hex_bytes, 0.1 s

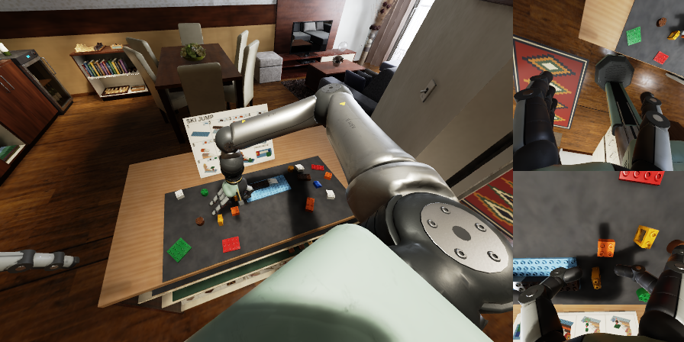R -80 609 381, -1 100 0, -91 -1 -41, 44, tips 0 -32 129, 23 102 129, 0 30 131, -23 101 131. L -371 304 35, 1 100 0, 84 -1 54, 126, tips 0 76 145, 23 -74 147, 0 -74 147, -23 -74 147. Base. Head -33 48. Camera 688, 0 74 67, 100 0 0

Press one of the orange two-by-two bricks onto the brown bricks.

81E8468587F57E1872A68800800800800800800800800800800800800800800800800800800000800800800800800800800800800800800800800800800800800
